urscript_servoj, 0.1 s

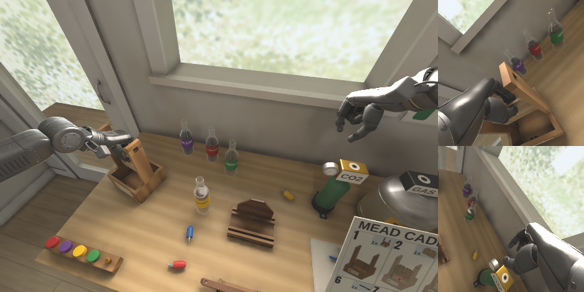R joints 91 87 -67 126 85 -77 31, 373 -340 362, 0 0 -100, 99 17 0, 11, tips 15 29 124, 15 65 126, 6 44 74, -10 40 66, -22 39 60. L joints 75 62 -85 99 78 -43 5, 514 260 169, 5 -2 -100, -82 56 -5, 1, tips 15 -38 124, 24 -53 126, 7 -54 125, -10 -43 56, -22 -41 51. Torso joints 383. Base. Head -5 46. Camera 72 -8 656, 69 -6 -72, -9 -100 0
servoj([1.5887, 1.5102, -1.1666, 2.2044, 1.4913, -1.3495, 0.5452]) # right
rq_move(227) # right
set_thumb([0.015, 0.029, 0.124]) # right
set_index([0.015, 0.065, 0.126]) # right
set_middle([0.006, 0.044, 0.074]) # right
set_ring([-0.010, 0.040, 0.066]) # right
set_little([-0.022, 0.039, 0.060]) # right
servoj([1.3079, 1.0769, -1.4880, 1.7290, 1.3550, -0.7502, 0.0840]) # left
rq_move(253) # left
set_thumb([0.015, -0.038, 0.124]) # left
set_index([0.024, -0.053, 0.126]) # left
set_middle([0.007, -0.054, 0.125]) # left
set_ring([-0.010, -0.043, 0.056]) # left
set_little([-0.022, -0.041, 0.051]) # left
set_torso([0.383])
set_base([0.000, 0.000, 0.0000])
set_head([-0.0889, 0.8017])

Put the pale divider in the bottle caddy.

set_index([0.015, 0.065, 0.125]) # right
set_little([-0.021, 0.039, 0.060]) # right
servoj([1.3041, 1.0680, -1.4907, 1.7226, 1.3458, -0.7538, 0.1000]) # left
rq_move(255) # left
set_thumb([0.015, -0.047, 0.121]) # left
set_index([0.023, -0.048, 0.123]) # left
set_middle([0.006, -0.049, 0.123]) # left
set_ring([-0.010, -0.042, 0.056]) # left
set_little([-0.021, -0.041, 0.051]) # left
